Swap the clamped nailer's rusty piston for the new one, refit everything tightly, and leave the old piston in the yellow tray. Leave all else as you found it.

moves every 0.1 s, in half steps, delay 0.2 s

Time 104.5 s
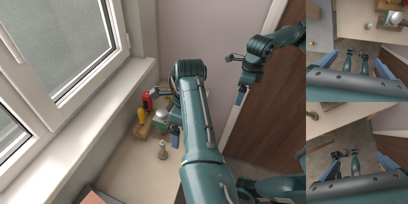C545 R583629381501600499550500587110e646585421 L516612328499600500550500587110e519570254

hold
B504501500
B516502500
B531504500
B545506500
B554507500
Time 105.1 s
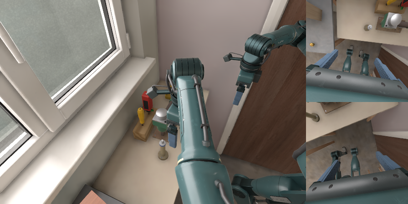C545 R578629383500600500550500587110e640585423 L511612330499600500550500587110e513570257

B558508500
B556508500
B549507500
B539505500
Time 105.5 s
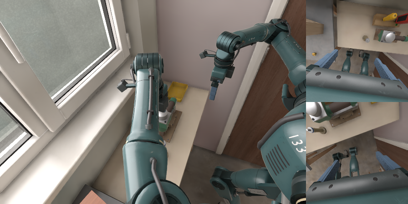C545 R557629391501600499550500587110e623585430 L490612339499600500550500587110e496570264

B526503500
B511501500
hold
hold
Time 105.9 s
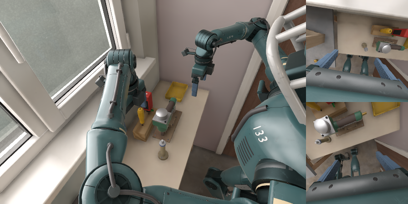C545 R543629397501600499550500587110e607585437 L476613345500600500550500587110e480570270

hold
hold
hold
hold
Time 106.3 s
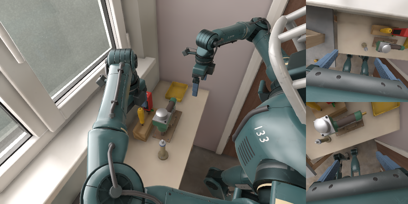C545 R544629397501600499550500587110e607585437 L477612344499600500550500587110e480570270

R492502501500500500460 L503510497
R478504505501498502460 L507524491
R458508509502498504461 L511548480
R440510512502496504500 L516568471
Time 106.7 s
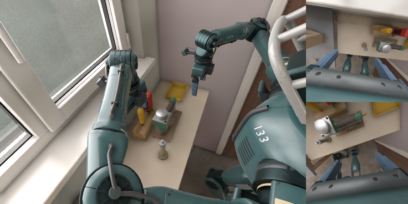C545 R543629397500600500550500587100e606585437 L477614344499600500550500587110e479570270

R422514516502494506500 L519586464
R408516520503494507500 L522596460e489536459
R402518520504494509500 L523590462
R400516521506494508500e434498483 L521578467
